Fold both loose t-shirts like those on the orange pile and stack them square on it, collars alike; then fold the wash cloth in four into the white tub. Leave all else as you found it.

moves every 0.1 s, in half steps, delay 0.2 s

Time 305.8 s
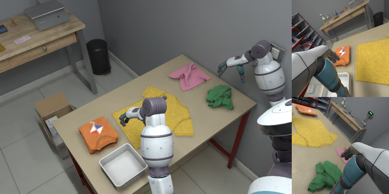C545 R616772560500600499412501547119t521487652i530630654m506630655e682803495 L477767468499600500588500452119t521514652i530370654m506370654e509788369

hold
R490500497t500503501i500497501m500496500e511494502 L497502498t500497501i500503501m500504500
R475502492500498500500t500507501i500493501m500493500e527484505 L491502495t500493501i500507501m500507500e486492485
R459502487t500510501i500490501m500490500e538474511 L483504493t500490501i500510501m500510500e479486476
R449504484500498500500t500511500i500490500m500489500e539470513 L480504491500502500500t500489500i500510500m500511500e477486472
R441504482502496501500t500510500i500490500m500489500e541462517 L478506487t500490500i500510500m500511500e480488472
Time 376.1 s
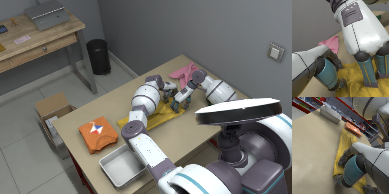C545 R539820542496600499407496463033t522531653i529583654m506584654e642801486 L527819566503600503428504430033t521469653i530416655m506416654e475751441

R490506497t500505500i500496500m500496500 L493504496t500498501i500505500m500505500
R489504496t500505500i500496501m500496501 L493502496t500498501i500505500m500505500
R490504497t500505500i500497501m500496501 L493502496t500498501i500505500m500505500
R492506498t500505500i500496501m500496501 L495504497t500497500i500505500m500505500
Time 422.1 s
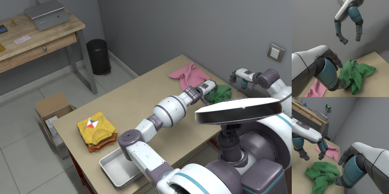C545 R622779550487596526458471586040t522528653i530588655m506588654e704787434 L589796550531588536443548433040t522472653i530412654m506412655e473762435

hold
hold
L499500502
R498500499 L496500502
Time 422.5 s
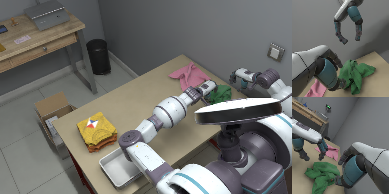C545 R622779549487596526458471586040t522528653i530588655m506588654e704787434 L589796550531588537444548433040t522472653i530412654m506412655e473762435

hold
hold
hold
L502510504
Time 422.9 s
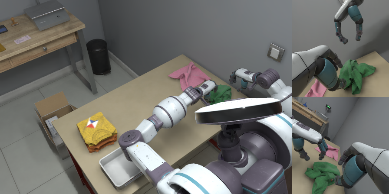C545 R622779549487596526458471586040t522528653i530588655m506588654e704787434 L589796550531588537444548433040t522472653i530412654m506412655e473762435

L502518508
L504524509
L505524512e510504506
L505528512e512504507
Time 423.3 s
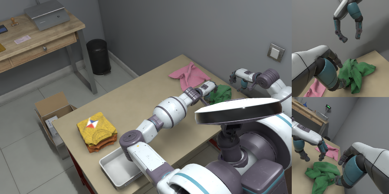C545 R622779549487596526458471586040t522528653i530588655m506588654e704787434 L589799551531588537444548433040t522472653i530412654m506412655e474763435

L506526513e513506505
L509524512e516508505
L509524512e518508506
L510522511e518506506
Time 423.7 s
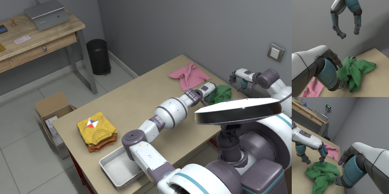C545 R622779549487596526458471586040t522528653i530588655m506588654e704787435 L591805554531588536444548433040t522472653i530412654m506412655e477764437

L508520510e516506505
L506512506e511506502
Le504504500
hold
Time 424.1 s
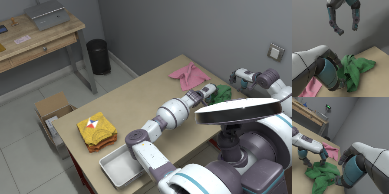C545 R622779549487596526458471586040t522528653i530588655m506588654e704787434 L592809556531588536443548433040t522472653i530412654m506412655e480765438

hold
L502500504t500498500i500501500m500502500
L508500507t500495500i500504500m500506500
L508500510
L507500509t500495500i500504500m500506500
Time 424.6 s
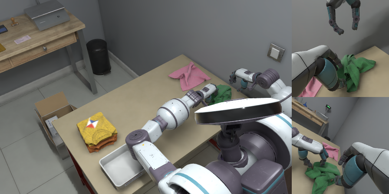C545 R622779549487596526458471586040t522528653i530588655m506588654e704787434 L593809556531588537444548433038t522471653i530412654m506413655e481764438

L505500508t500496500i500504500m500506500
L506500506t500496500i500504500m500506500
L505500508t499496500i500504500m500506500
L505502508t499496500i500504500m500506500
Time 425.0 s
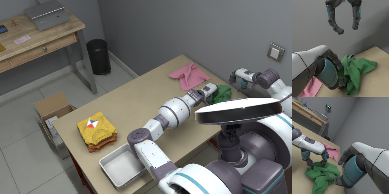C545 R622779549487596526458471586040t522528653i530588655m506588654e704787434 L594809558531588536443548433025t522465653i530418654m506421655e483764440

Lt500495500i500504500m500506500
Lt500495500i500504500m500506500
Lt500495500i500504500m500506500
Lt500495500i500504500m500506499
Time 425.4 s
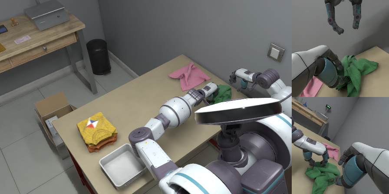C545 R622779549487596526458471586040t522528653i530588655m506588654e704787434 L595809559531588537443548433013t522459653i530423654m506429655e484763440

Lt500495500i500504500m500506499
Lt500495500i500505500m500506500
Lt500495500i500505500m500505500
Lt500495500i500505500
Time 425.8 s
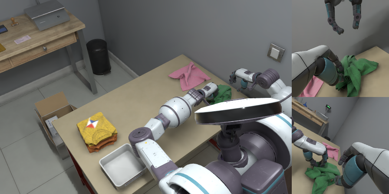C545 R622779549487596526458471586040t522528653i530588655m506588654e704787434 L595809559531588537444548433002t522454653i530427654m506436654e484764440

Lt500495500i500505500
Lt500494500i500505500
Li500506500
Li500507499
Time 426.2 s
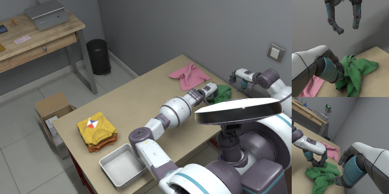C545 R622779549487596526458471586040t522528653i530588655m506588654e704787434 L595809559531588537444548433000t522450654i530433655m506439655e484764440

Lt500494498i500505498m500502499
Lt501490497i500507498m500503499
Lt501487495i499507497m501504498
Lt501486496
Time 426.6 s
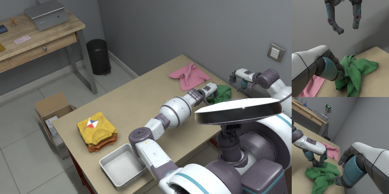C545 R622779549487596526458471586040t522528653i530588655m506588654e704787434 L595809559531588537444548433000t521450655i530436655m505439655e484764440

Lt501487496
Lm500502499
Li500505498
hold
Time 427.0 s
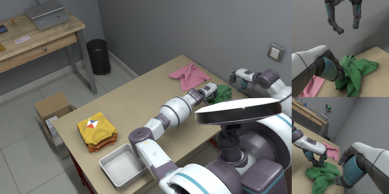C545 R622779549487596526458471586040t522528653i530588655m506588654e704787434 L595809559531588537444548433000t520450655i530438655m506440654e484764440

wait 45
R499502502502500501500i500499500 L495484497
R501506503t500503500i500495500m500497500 L490468494t501493497i500497500m500497500
R501510503t500504500m500496500 L484456491t501511500i500484502m499479504
R501512503502498501500t500504500m500496500 L481454489t502520500i500473502m499472503e470476496
R501514505503498502500t500502500i500498499m500499500 L473454487t502524500i500472500m500471500e463476492
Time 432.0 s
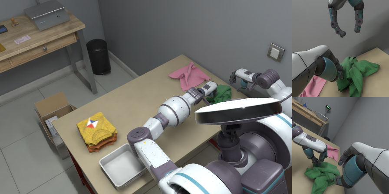C545 R622780550487595527459470586035t522530653i530585655m506585654e704788434 L593803558531588537444548433000t520450654i530434656m506435655e481762440

R503518506503498502500t500508498i500493498m500498499 L468454483500498500500t500524500i500482499e461480487
R502522508504498500500t500501500i501500500m500499500 L460458481500496500500t499514499i500490498m501490498e458486480
R502522508504498500500t500503500i500499500 L456462481500496500500e458490477
R501526510503498502500t500497501i500503501m500501501 L449470480498494499500i500497499e455494474
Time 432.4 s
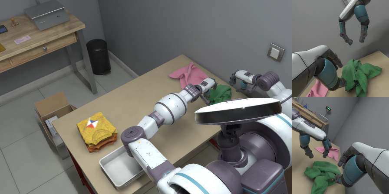C545 R622783551485595529457467584025t522536652i530580654m506583654e703789431 L587794555530588538445548432051t522478654i530407656m506406655e473758437

R501526510503498502500m500500501 L446470477500494500500
R501528510505498503500 L441472477500494500500
R499528509505498503500i500501500 L440474476500496500500
R498528511503498502500 L440474476500496500500
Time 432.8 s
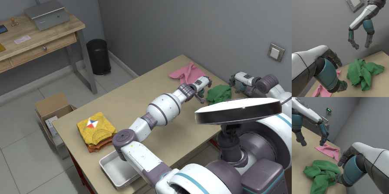C545 R622789553484593532457464583029t522533653i530582654m506583655e702792428 L575788550529587539448548430055t521480653i530404655m506404655e463757431

R498528511503498502500 L440476476500494500500
R498528511503498502500 L441478477
R498524508 L441478477501496498500e455484466
R496522507 L440478479501496498500
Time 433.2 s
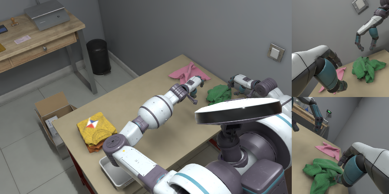C545 R622795556481592534456461581030t522533653i530583654m506583655e700794426 L561782545527587541451549428055t521480653i530404655m506404655e454756424

R496522507 L441482477501496498500
R495522509 L441482477504496498500
R494522510 L441484477504496498500
R495524509 L443484478504496498500
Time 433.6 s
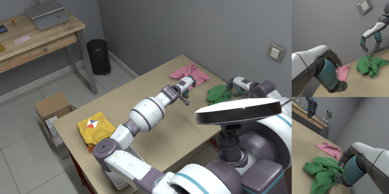C545 R621799557481592534456461581030t522533653i530583654m506583655e699795426 L550778541527586543453551428055t521480653i530404655m506404655e445754415

R495524509 L449486480
R497524510 L459490483
R495522509 L468492488
R497514505 L482496492
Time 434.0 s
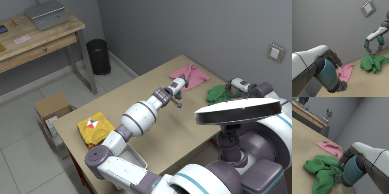C545 R620804559481592534456461581030t522533653i530583654m506583655e698797426 L540775537528585545455553428055t521480653i530404655m506404655e438753407

L493500496
hold
hold
R496504502t500501500i500499500m500497499
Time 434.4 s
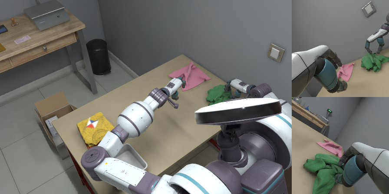C545 R620806560481592534456461581030t522533653i530583654m506583655e697797426 L537775536528585545455553428055t521480653i530404655m506404655e436752406

R494506506t500504500i500496500m500494499
R491508507
R492506505t500504500i500496500m500496500
R494504503t500503500i500496500m500496500
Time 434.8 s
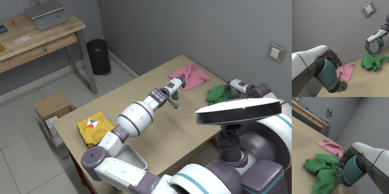C545 R618807561481592534456461581022t522536653i530579654m506577654e696798427 L537775536528585545455552428055t521480653i530404655m506404655e436752406

R496502502t500503500i500496500m500496500
Rt499503500i500496500m500496500
R499502502t499504500i500495500m500496500
Rt500504500i500495500m500496500
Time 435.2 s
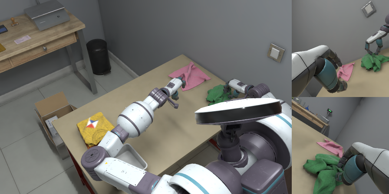C545 R618808561481592534456461581015t522539653i530575654m506573654e696798428 L537775536528585545455552428055t521480653i530404655m506404655e436752406

R500500500t500504500i500495500m500496500
Rt500504500i500495500m500496500
Rt500504500i500495500m500496500
Rt500504500i500495500m500495500
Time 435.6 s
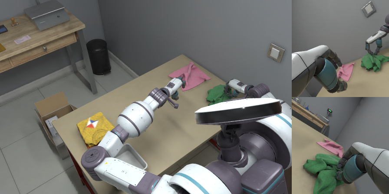C545 R618808561481592534456461581005t521544653i530570655m506569654e696798428 L537775536528585545455552428055t521480653i530404655m506404655e436752406

Rt500504500i500494500m500495500
Rt500505500i500493499m500495500
Rt500506500m500496500
Rt500504499m500499500
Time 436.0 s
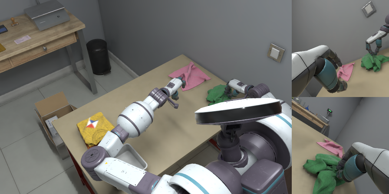C545 R618808561481592534456461581000t521545654i530566656m506563655e696798428 L537775536528585545455553428055t521480653i530404655m506404655e436752406

Rt501508498i499493498m500498500
R500498500t502513496i499489496m500496498
R499486502t503522493i499484494m501494497 L495498497501498498500
R497474501t504531488i499478491m501491495 L488496493504498498500e492500486
R496460502t504531487 L481496489505500496500e487500479
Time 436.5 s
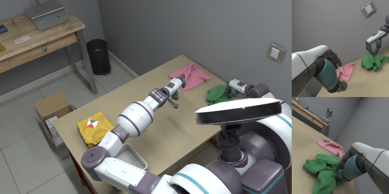C545 R618807561481592534456461581000t521546654i530564655m505561654e696798428 L537775536528585545455553428055t521480653i530404655m506404655e436752405

R495454501 L478494487506500497500e485502475
R491448504502500501500t505531487 L476498486506500497500e485512470
R486446504503500502500 L471496486506498497500e485510470
R482444503505500503500 L471494483505498496500e484510468
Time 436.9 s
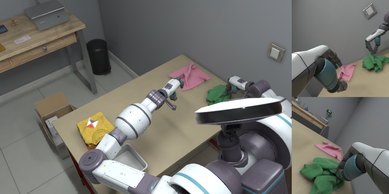C545 R617799562481592534456461581000t519546654i527563655m505559654e697796432 L533774534529583548457556429055t521480653i530404655m506404655e433753400

R479444504505500503500 L468494483505496496500e485510466
R475444504505500503500 L468494483506496497500e486510464
R470446503505500503500 L466496482e486510464
R467450504505500503500 L469496482506498497500e488512465
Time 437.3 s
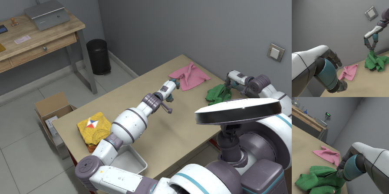C545 R613787563480590537457457579000t519546654i527563655m505559654e696795438 L527772531530580552460560431055t521480653i530404655m506404655e430755393

R467450504507500504500 L468498483505496496500e488510465
R467450504507500504500 L471496486505496496500e489508468
R467452504507498504500 L471496486504498498500e489508471
R466452503507498504500 L475496488503498499500e490506473
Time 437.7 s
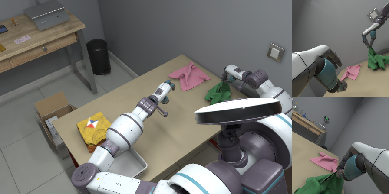C545 R605775564477588542458453577000t519546654i527563655m505559654e694794445 L520771527531577556464564432055t521480653i530404655m506404655e427757386

R464452502509498505500 L475496488503496499500e492502474
R464454502509498505500 L475494488e492500474
R464456502507496504500 L476496486503498499500e492502474
R461458503507496504500 L478496487504498498500e493504477
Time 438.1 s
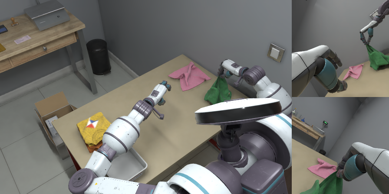C545 R599766565474585545458448574000t519546654i527563655m505559654e691793452 L515770525530575558465566433055t521480653i530404655m506404655e426758381

R460456502509496505500 L478496490504498498500
R461460500509498505500 L480496491503498499500
R465464500507498504500 L482496492503496499500
R469472501505498503500 L486498492
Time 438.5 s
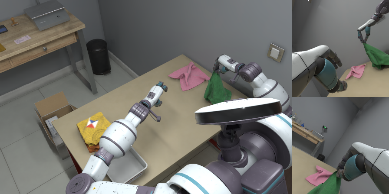C545 R590756566471582550458442570000t519546654i527563655m505559654e689792459 L510769522530574561467568434055t521480653i530404655m506404655e424759376

R474478501505498503500 L490498494
R486488501
hold
hold
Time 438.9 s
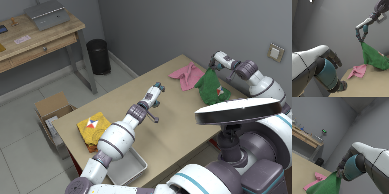C545 R584751566469579552458439568000t519546654i527563655m505559654e687791464 L508769521530573561468568434055t521480653i530404655m506404655e424759374

R500500500 L500500500
hold
hold
hold
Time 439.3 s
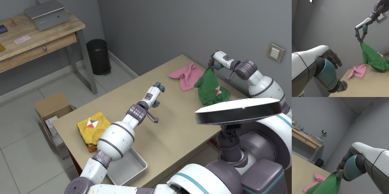C545 R584751566468579552458439568000t519546654i527563655m505559654e686791464 L508769521530573561468568434055t521480653i530404655m506404655e424759374

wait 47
R493488500 L498500499
R484476500503500502500 L495498497
R478466498505500503500 L493496496
R472462497505500503500 L492496493497500501500
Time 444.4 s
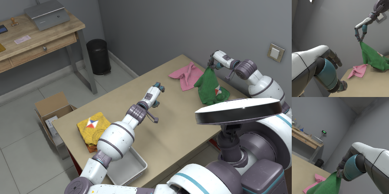C545 R582748566468578553459438567000t520546654i527563655m506559654e686790466 L507769521530573561468568434055t521480653i530404655m506404655e423759373

R469454498507500504500 L492496493
R465450496509500505500 L491494492497500501500
R464448495509500505500 L491496492497500501500
R462446494508500507500 L489494491497500501500
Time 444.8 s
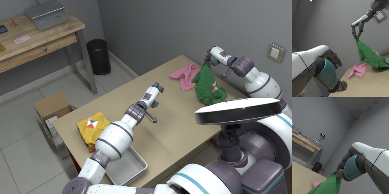C545 R576740566466575556461434564000t520546654i527563655m506559654e682788472 L506768520529574560468567433055t521480653i530404655m506404655e422756372

R462444494508500507500 L489496491496500502500
R462446494509500505500 L489494491
R463446492509500505500 L489492491497500501500
R464448490509498505500 L489494491497500501500
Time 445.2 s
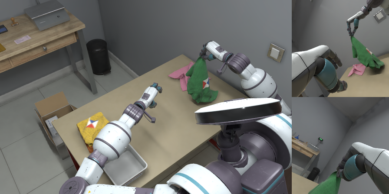C545 R568728565464571560463429561000t520546654i527563655m506559653e677784481 L503767518528576559467565432055t521480653i530404655m506404655e420752370

R462446489509498505500 L488492493497500501500
R462446489509500505500 L487492490497500501500
R462446489508500507500 L487492490497500501500
R461448487508498507500 L487494490496500502500
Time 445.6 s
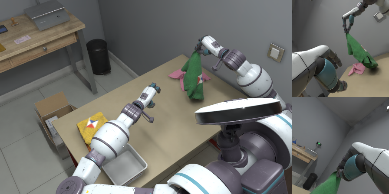C545 R560717563461566564465425556000t520546654i527563655m506559653e671780490 L501765516528577558467564431055t521480653i530404655m506404655e418748369

R462448485509498505500 L487492490
R462450485509498505500 L487490490497500501500
R462450485509498505500 L487492490497500501500
R462448485508498507500 L487490490496500502500
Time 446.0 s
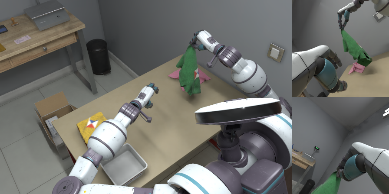C545 R551705560458560568468420551000t520546654i527563655m506559653e664776498 L498764514527578556466562429055t521480653i530404655m506404655e417744366

R462448485508498507500 L487492490
R461450484509496505500 L487490490497500501500
R462450482509496505500 L485490489497500501500
R462448482509498505500 L485488489496500502500e490462489
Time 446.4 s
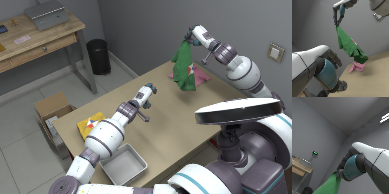C545 R544695558455556570470417547000t520546654i527563655m506559653e654772505 L495762512526580555466561428055t521480653i530404655m506404655e415740364

R463450480508498507500 L485490489496500502500e492462490
R465452481508498507500 L485488489e493468489
R466458482509498505500 L487492490497500501500e496480491
R470462484507498504500 L489492491497500501500e496480491
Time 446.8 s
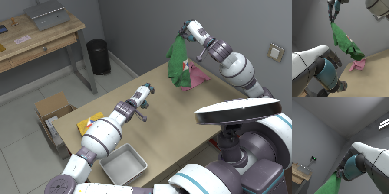C545 R536684554452550572473413542000t520546654i527563655m506559653e643769511 L492760510525581553465559427055t521480653i530404655m506404655e413733362

R476468486505498503500 L491492492497500501500e497482494
R481474489505498503500 L492494493e497486494
R488486493 L496498495e499494497
L498496499e500494500
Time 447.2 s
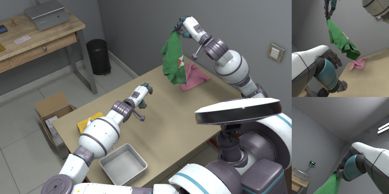C545 R530678551450546574474411538000t520546654i527563655m506559653e636766514 L490759508525582552465557426055t521480653i530404655m506404655e413730360

Le500498500
hold
hold
hold
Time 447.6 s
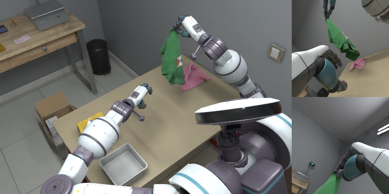C545 R530677551450545574474411537000t520546654i527563655m506559653e635766514 L490759508525582552465557426055t521480653i530404655m506404655e413729360

hold
hold
hold
hold
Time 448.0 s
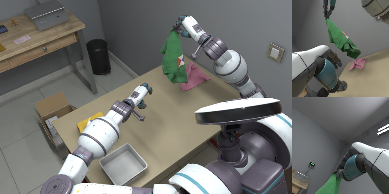C545 R530677551450545574474411537000t520546654i527563655m506559653e635766514 L490759508525582552465557426055t521480653i530404655m506404655e413729360

hold
hold
hold
hold
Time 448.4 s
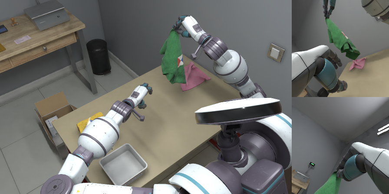C545 R530677551450545574474411537000t520546654i527563655m506559653e635766514 L490759508525582552465557426055t521480653i530404655m506404655e413729360

hold
hold
hold
hold
